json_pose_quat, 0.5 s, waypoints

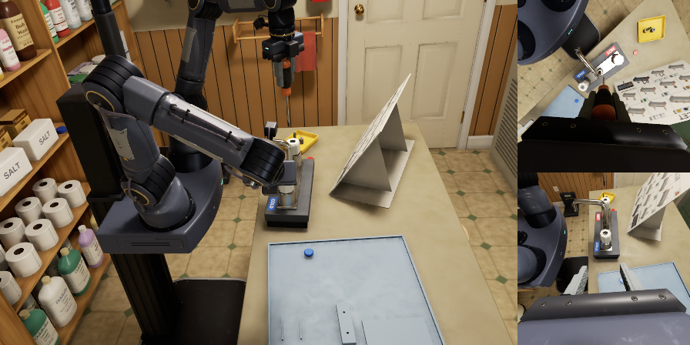R 390 -246 281, 0 71 -71, 100 0 0, 58. L 408 68 399, 0 1 -100, 72 70 0, 29. Base. Camera 489 -1052 867, -14 81 -57, 99 10 -10
{"right": {"position": [0.390, -0.246, 0.281], "rotation": [0.270, -0.652, -0.655, -0.270], "gripper": 0.058}, "left": {"position": [0.408, 0.068, 0.399], "rotation": [0.003, -0.388, -0.921, -0.002], "gripper": 0.029}, "base": [0.000, 0.000, 0.000]}

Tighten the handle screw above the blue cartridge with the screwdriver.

{"right": {"rotation": [0.272, -0.651, -0.655, -0.270]}, "left": {"position": [0.404, 0.021, 0.399], "rotation": [0.004, 0.002, -1.000, -0.001], "gripper": 0.000}, "base": [0.000, -0.001, -0.001]}
